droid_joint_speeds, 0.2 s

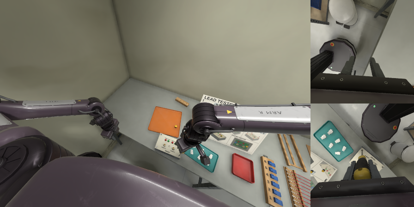R joints 99 23 -112 123 -70 -2 145, 325 -56 203, -1 0 -100, -69 72 0, 33. L joints 86 87 -122 121 -57 -18 35, 292 366 103, 0 0 -100, 99 12 0, 42. Torso joints 828. Base. Head 20 50. Camera 127 29 754, 60 22 -77, 34 -94 0

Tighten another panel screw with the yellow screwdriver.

[0.04, 0.02, 0.04, 0.02, -0.03, 0.05, 0.00, 1.00, 0.00, 0.00, 0.00, 0.00, 0.00, 0.00, 0.00, 0.61, 0.000, 0.000, 0.000, 0.00, 0.00, 0.00]
